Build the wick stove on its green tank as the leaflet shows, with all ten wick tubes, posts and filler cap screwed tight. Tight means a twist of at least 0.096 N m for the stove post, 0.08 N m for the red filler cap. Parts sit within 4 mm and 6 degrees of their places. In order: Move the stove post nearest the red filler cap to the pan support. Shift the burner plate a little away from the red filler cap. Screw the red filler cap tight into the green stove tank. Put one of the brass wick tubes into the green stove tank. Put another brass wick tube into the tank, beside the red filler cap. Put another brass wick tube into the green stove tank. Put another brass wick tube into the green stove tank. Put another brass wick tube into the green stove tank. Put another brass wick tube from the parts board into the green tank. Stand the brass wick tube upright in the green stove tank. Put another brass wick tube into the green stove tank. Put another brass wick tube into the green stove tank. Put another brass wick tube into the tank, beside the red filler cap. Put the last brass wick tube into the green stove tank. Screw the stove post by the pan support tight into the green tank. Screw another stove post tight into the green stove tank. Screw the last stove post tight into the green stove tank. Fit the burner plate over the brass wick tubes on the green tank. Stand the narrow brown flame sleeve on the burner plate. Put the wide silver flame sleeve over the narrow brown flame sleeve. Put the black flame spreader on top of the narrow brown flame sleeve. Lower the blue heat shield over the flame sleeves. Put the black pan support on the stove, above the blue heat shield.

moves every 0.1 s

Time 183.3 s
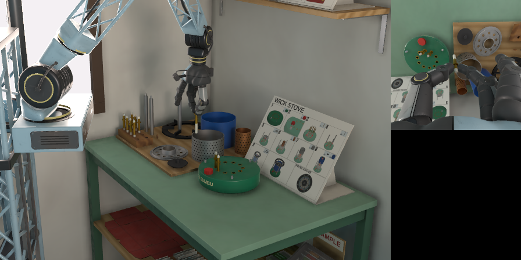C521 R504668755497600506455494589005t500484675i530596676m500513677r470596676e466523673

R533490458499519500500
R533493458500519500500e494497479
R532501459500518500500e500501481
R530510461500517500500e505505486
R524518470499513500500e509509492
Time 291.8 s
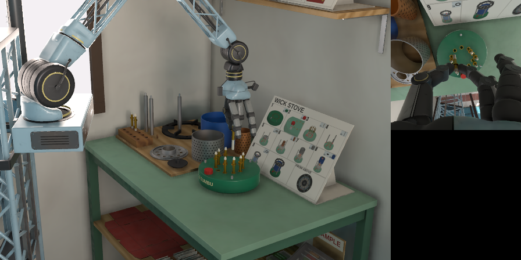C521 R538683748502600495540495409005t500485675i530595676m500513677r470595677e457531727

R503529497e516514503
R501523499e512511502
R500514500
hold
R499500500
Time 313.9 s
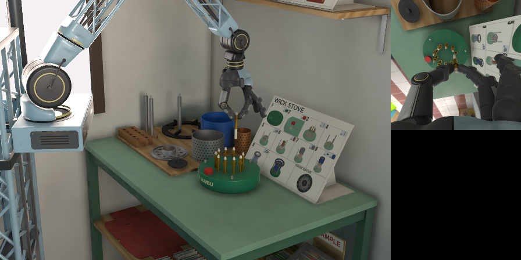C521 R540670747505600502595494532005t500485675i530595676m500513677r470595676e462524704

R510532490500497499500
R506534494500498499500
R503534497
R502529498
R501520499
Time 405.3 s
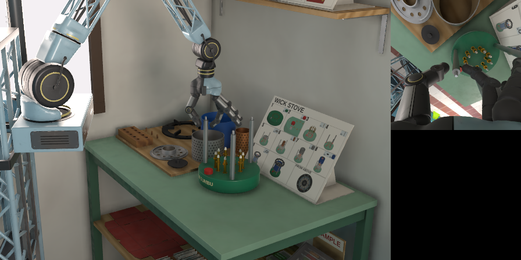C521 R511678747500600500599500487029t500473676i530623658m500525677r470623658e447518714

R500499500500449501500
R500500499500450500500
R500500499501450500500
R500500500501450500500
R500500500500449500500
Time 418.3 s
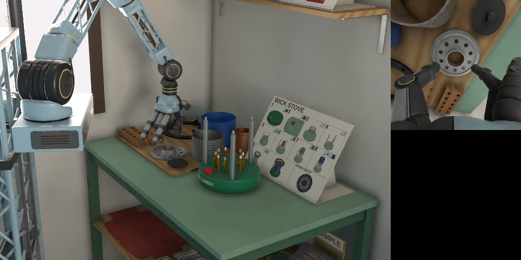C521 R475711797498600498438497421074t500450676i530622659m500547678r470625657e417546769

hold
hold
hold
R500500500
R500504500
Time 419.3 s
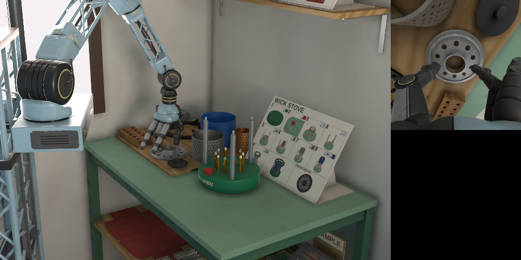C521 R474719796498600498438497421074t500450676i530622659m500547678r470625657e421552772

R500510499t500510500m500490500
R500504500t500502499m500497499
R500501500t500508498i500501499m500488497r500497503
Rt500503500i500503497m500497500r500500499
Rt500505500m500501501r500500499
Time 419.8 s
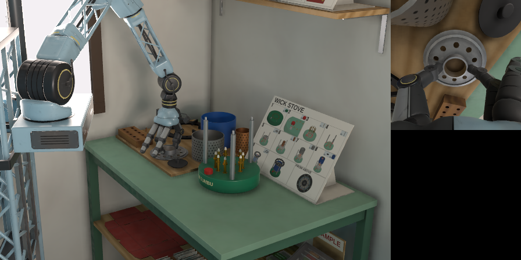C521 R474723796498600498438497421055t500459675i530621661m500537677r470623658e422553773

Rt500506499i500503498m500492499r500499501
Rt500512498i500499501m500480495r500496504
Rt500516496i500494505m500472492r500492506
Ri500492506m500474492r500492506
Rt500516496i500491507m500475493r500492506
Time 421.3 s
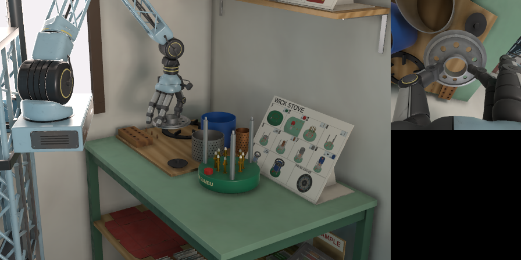C521 R477685793498600499438498421052t500460676i530605672m500536678r470595676e409530757

R517453483t500509498i500503498
R521457478
R526464473
R531473469
R534482465499501500500t500511498m500484496
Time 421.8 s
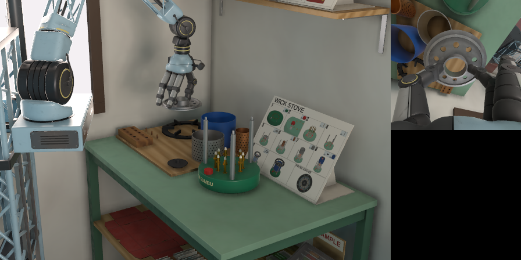C521 R488665782498600499438498421052t500460676i530606672m500536678r470595676e410520744

R535489463
R536493462
R537495462
R537496462500501500500
R536495462
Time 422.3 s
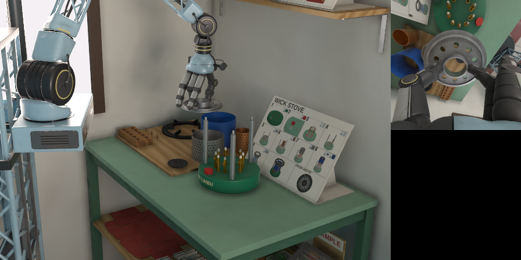C521 R510660760498600498437497422052t500460676i530606672m500536678r470595676e423519738

R536495462
R536495462500501499500
R535498464e523507494
R532502466e523509496
R525506474
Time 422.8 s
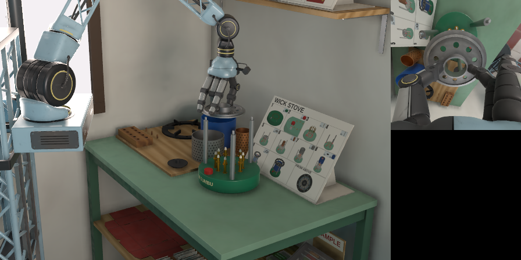C521 R529659741498600498437497423052t500460676i530606672m500536678r470595676e436522734

R515510484
R507509493
R502504498
hold
hold
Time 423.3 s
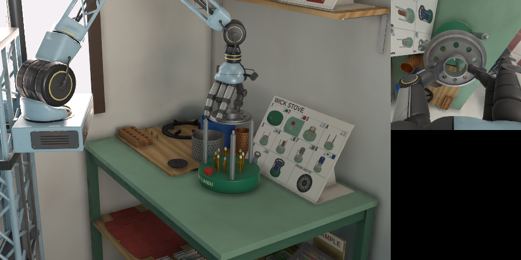C521 R533662736498600498437498423052t500460676i530606671m500536678r470595676e440525734

hold
R500507500
R500515500
R500525500
R500532500
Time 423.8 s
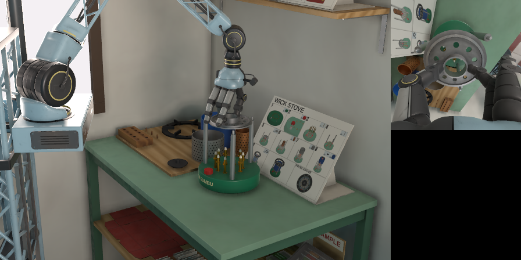C521 R533668736498600498436497423052t500460676i530606671m500536678r470595676e443528736

R499536500
R500537499
R499537499500501499500
R499534500
R499526500
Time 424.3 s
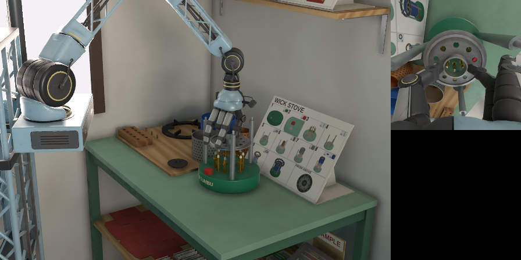C521 R533688736499600498436497423052t500460676i530606671m500536678r470595676e452537740

R500517499500500500500
R500507500
hold
hold
hold
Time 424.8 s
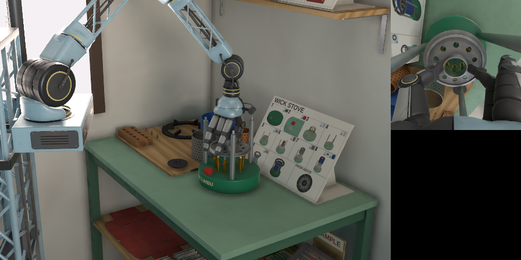C521 R533693736499600498436497423052t500460676i530606671m500536678r470595676e454540741

R500505499
R500509499
R500510499
R500508499
R500509499
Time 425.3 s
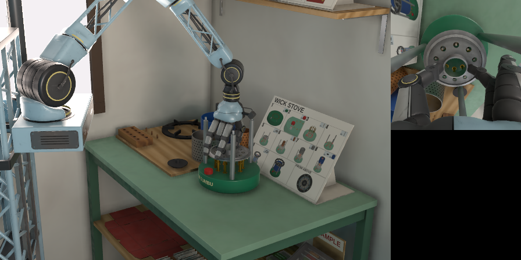C521 R533698736498600498436497423052t500460676i530606671m500536678r470595676e456542742

R501511500
R500512500
R499513500
R499514500t500512498m500481496
Rt500513498m500477495
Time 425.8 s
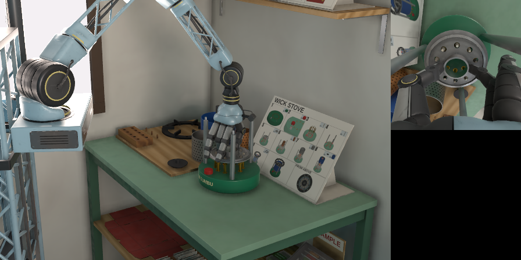C521 R534699736500600499436500423052t500462675i530606671m500537677r470595676e458543741

Rt500515497m500473493
Rt500516497m500472493
R499512499
R499506499
R499500499m500473493
R499495500
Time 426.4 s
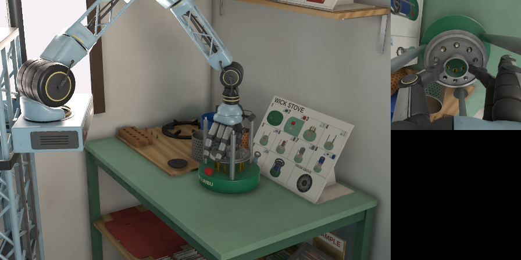C521 R533699736499600499436499423051t500461675i530606671m500536677r470595676e458542741

R499491500
R499491500t500515497m500476494
Rt500514497m500477494
Rm500478495
Rt500513498m500479495
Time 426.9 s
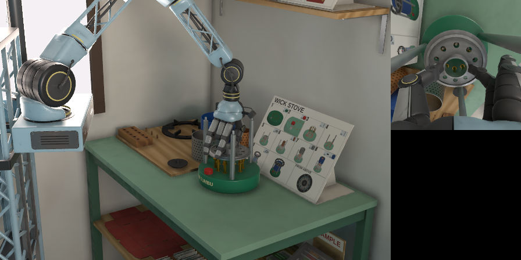C521 R533697736499600498436497423052t500461675i530606671m500536678r470595676e456541741

Rm500480495
Rt500512498
R501500500501501499500m500481496
R501502500t500511498m500482496
R500506500m500483496
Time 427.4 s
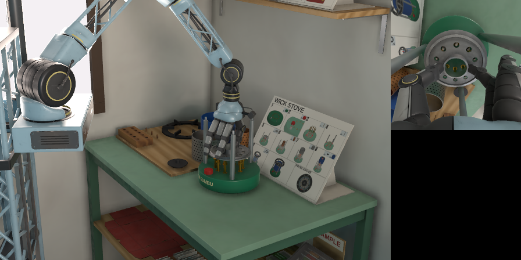C521 R533697736499600499435499424052t500461676i530606671m500536678r470595676e456541741

R500509500t500510498m500484496
R500511500
R499511500
R499510499m500485497
R500505499
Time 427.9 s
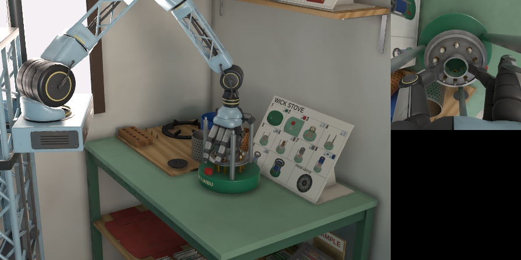C521 R533702736499600499435498424052t500461676i530606671m500536678r470595676e459545742

hold
hold
Rt500509498
R500501500t500507499i500501499m500489498
Rt500502500m500496500
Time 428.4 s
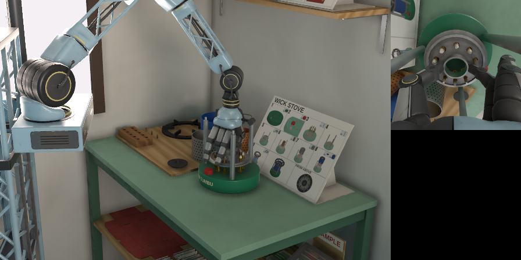C521 R533703736499600499435499424053t500461676i530605672m500537678r470595676e459545742

R500501500t500499500i500501500m500501500
hold
Rt500499500
Rt500499500m500501500
R500501500t500496500i500499501m500503500
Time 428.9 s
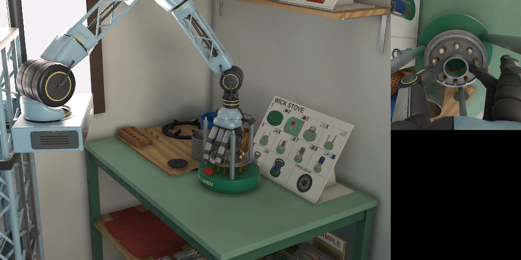C521 R533703736500600499435499424056t500459676i530606671m500539678r470595676e459545742

Rt500494500i500506496m500506500r500510495
R500500500t500493500i500512491r500517491
R500492500t500494500i500508494m500505499r500517490
R500482500t500495501i500513489m500502500r500516490
R500469500t500498500m500499500r500513491
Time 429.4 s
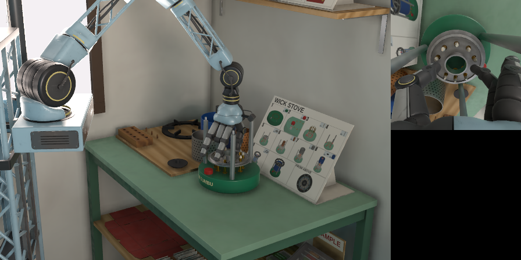C521 R533698736500600499435499424069t500452676i530614666m500545678r470617663e458543741

R499461500500499500500t500502500r500510492
R499457502500496500500
R498457504500492500500i500508494r500503497
R495458508500485500500r500504496
R493460511499478501500t500498500i500505496m500502500
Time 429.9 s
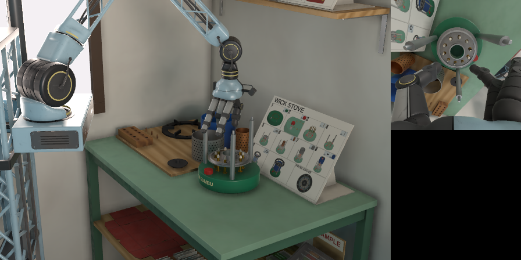C521 R532677738500600499446500416066t500454676i530621660m500543678r470621660e446530736

R491466516499471501500t500495500i500503497m500506500
R490474520500465500500t500492500m500509500r500503497
R488483520500463500500m500507500
R488490519500463501500
R488495520500463501500r500503497
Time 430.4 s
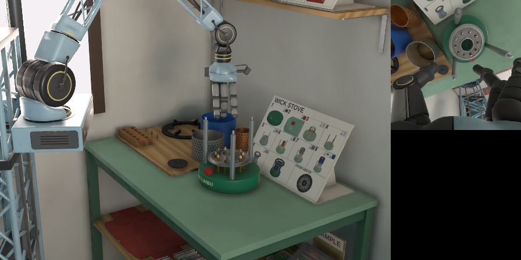C521 R526664748501600499507499400081t500447676i530624657m500552678r470621661e439521729

R489499521500463500500
R488501520500463500500
R488503520500463500500r500503497
R489505520500463500500
R489507520500464500500r500503497
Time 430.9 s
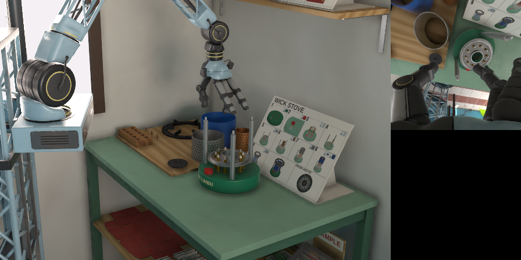C521 R519666760502600499575498434082t500446676i530624657m500552678r470618663e439519725

R490507521500464500500r500503497
R492508522500463500500r500503497
R495509523500463500500r500503497
R497511525501463500500r500504496
R502512527501463500500e515512505
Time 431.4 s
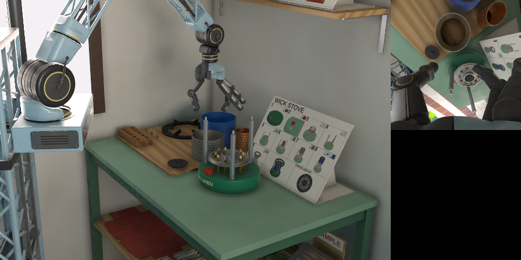C521 R516671773502600500600498499082t500446676i530624657m500552678r470615665e444521725

R509514530500464500500r500506495
R520516533500469500500
R531518533501476500500
R539518530501486500500r500505496
R544517527501495500500r500505496
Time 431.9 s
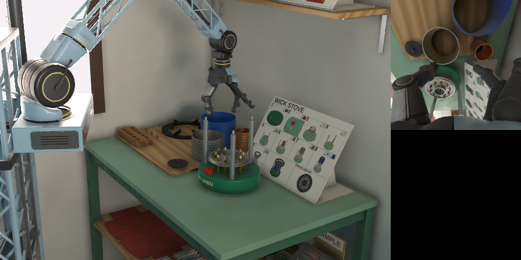C521 R531680790501600500590499543082t500446676i530624657m500552678r470619662e458536732

R545517525r500505496
R544518522r500504496
R538519519
R529521515
R517520509
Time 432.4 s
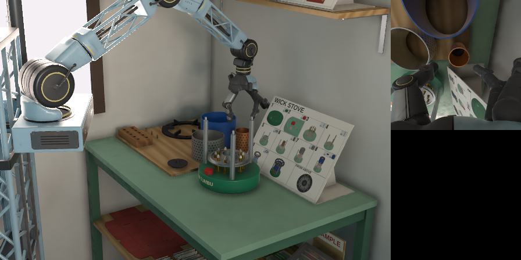C521 R549689800501600500590499543082t500446676i530624657m500552678r470624657e472557740

R507518504
R502510500
hold
R500499499500500499500
hold
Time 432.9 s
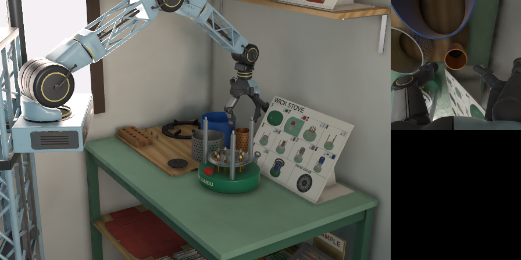C521 R551694801502600501590498543082t500446676i530624657m500552678r470624657e474561741

R499501500
R500506500
R501512501
R501516501
R501518501
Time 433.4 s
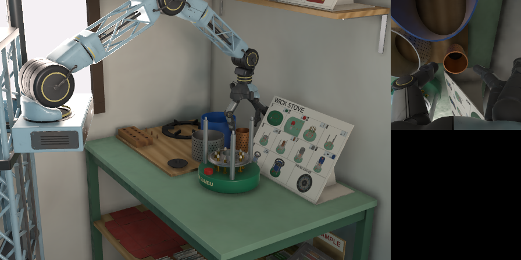C521 R551699802502600501590498543082t500446676i530624657m500552678r470624657e475564742

R501518501
R500518500t500502500m500498500
R500516500t500505500m500495500
R499513499t500509500m500491500
R500507500t500511500m500489500
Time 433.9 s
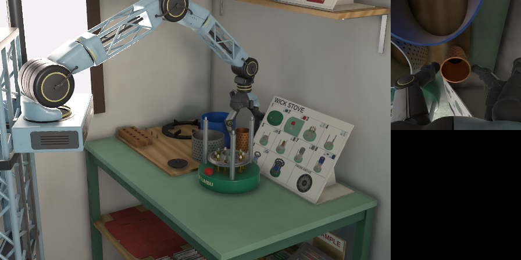C521 R551708802502600501590498543074t500450676i530624657m500547678r470624657e477569744

Rt500504500i500499501m500494500r500499501
Ri500501500m500499500r500501500
Rt500503499i500500501m500495499r500500501
Rt500511498i500495504m500484497r500495504
Rt500517497i500492506m500474494r500492506
